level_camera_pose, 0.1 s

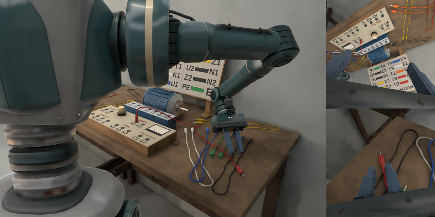R 236 402 648, 12 64 -76, -99 0 -15, 20. L -402 55 866, 43 85 30, -15 -26 95, 110. Base. Camera 456, 0 37 93, 100 0 0
R559600412512564424401500485020 L399514467543585530485474595110 B500500500

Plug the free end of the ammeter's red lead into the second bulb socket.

R560601409512564424401500485020
